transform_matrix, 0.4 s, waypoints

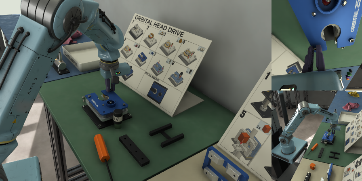R 467 294 67, 1 0 -100, -99 -11 -1, 8. Base. Camera 221 -458 542, 36 77 -52, 92 -40 5
matrix: 0.107 -0.994 0.007 0.467 -0.994 -0.107 0.002 0.294 -0.001 -0.007 -1.000 0.067; gripper: 0.008
base: 0.000 0.000 0.000

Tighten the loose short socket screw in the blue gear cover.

matrix: -0.703 -0.711 0.008 0.468 -0.711 0.703 -0.002 0.298 -0.004 -0.008 -1.000 0.067; gripper: 0.000
